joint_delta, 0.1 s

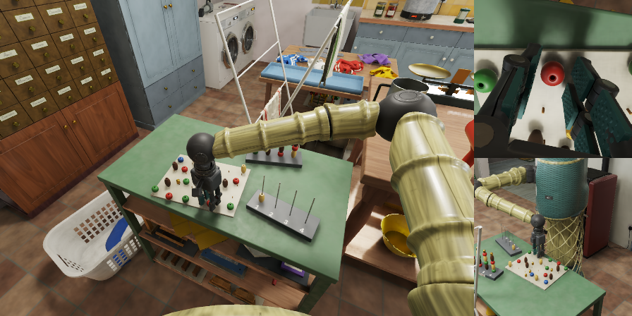R joints 95 20 74 110 89 75 -57, 610 94 39, 0 0 -100, 55 84 0, 34. Torso joints 617. Base. Head 0 43. Camera 134 0 672, 74 0 -68, 0 -100 0

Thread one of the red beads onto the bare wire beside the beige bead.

R486500499497485499501500 T509 B500500500
